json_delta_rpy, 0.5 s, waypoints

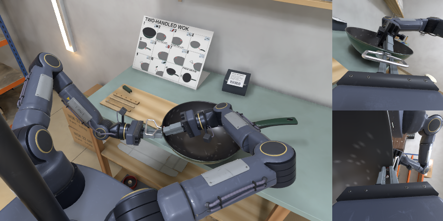R 434 -43 83, -52 78 -35, -29 22 93, 10. L 417 -18 67, 43 -90 -1, -87 -42 26, 7. Base. Camera -97 -351 746, 64 38 -67, 51 -86 0

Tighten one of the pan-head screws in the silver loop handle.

{"right": {"position": {"x": -3.5, "y": 3.6, "z": -1.7}, "rotation": {"roll": -6.5, "pitch": 9.2, "yaw": -4.5}, "grip": 0.05}, "left": {"position": {"x": 2.4, "y": -4.5, "z": 2.3}, "rotation": {"roll": -0.1, "pitch": -0.2, "yaw": 0.0}, "grip": 0.04}, "base": {"forward": 0.0, "left": 0.1, "turn_left": 0.0}}
